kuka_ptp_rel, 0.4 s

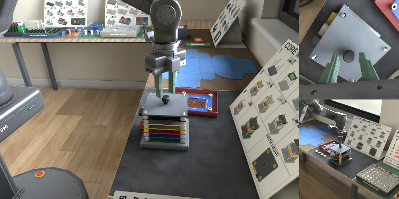R joints -15 51 68 0 61 55, 650 94 904, 0 0 -100, 63 78 0, 36. Torso joints 453. Base. Camera 789 -516 1241, -26 83 -50, 96 27 -4

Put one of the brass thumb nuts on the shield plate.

PTP_REL {A1 -6.58, A2 -2.19, A3 5.61, A4 0.11, A5 -3.33, A6 29.47}
